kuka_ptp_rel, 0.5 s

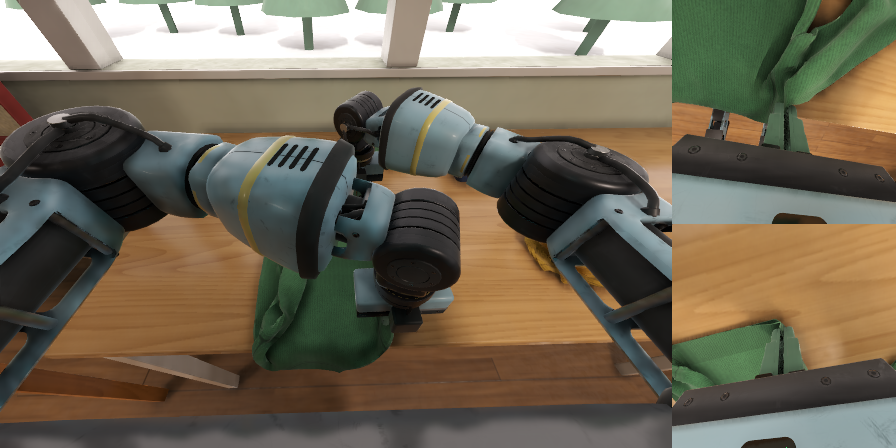R joints 120 8 -90 59 -95 90 -129, 636 -63 29, 3 -5 -100, -1 -100 5, 3. L joints 127 0 -93 110 92 -82 110, 335 -91 53, 0 -7 -100, 1 -100 7, 4. Torso joints 326. Base. Head -1 50. Camera 217 -2 423, 65 -2 -76, -2 -100 0

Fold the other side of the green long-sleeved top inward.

R: PTP_REL {A1 3.03, A2 -4.34, A3 -2.48, A4 0.28, A5 -3.33, A6 2.33, A7 4.48}
R: GRIP(1.3)
L: PTP_REL {A1 1.59, A2 11.65, A3 3.78, A4 11.15, A5 0.26, A6 3.65, A7 0.05}
L: GRIP(3.8)
SET_torso({t1 -3.6})
